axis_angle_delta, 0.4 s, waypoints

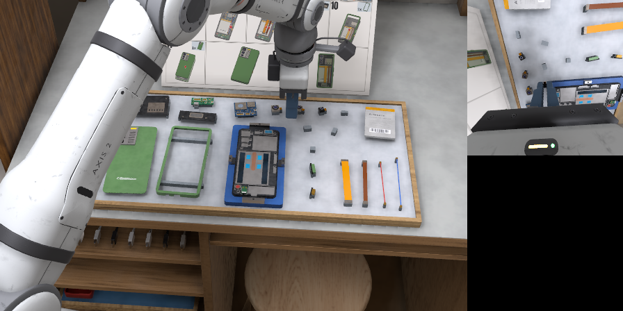R 652 -259 65, 0 -1 -100, -99 -12 0, 7. Base. Camera -281 -346 912, 68 14 -72, 19 -98 -1

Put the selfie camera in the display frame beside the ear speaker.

position: -3.3 5.4 -1.2; rotation: 0.70 0.41 -0.59 0.7; gripper: 0.0
